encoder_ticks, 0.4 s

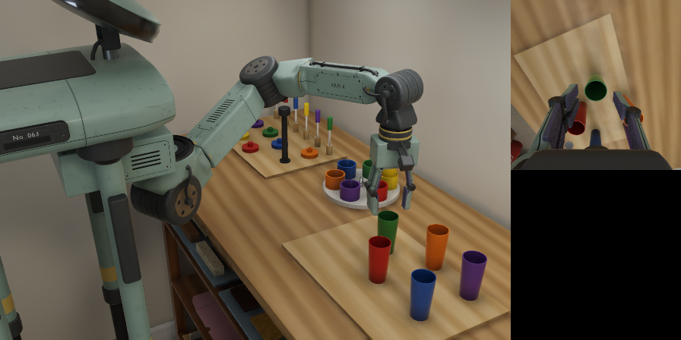R joints -30 114 77 102 -116 -97 -146, 643 -201 134, 0 0 -100, 94 -34 0, 58. Torso joints 611. Base. Camera -38 -1025 747, 37 81 -45, 90 -43 -3
1701,3340,2922,3207,728,943,388,58,611,0,0,2048

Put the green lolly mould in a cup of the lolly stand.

1694,3303,2959,3253,774,987,371,58,610,0,0,2048
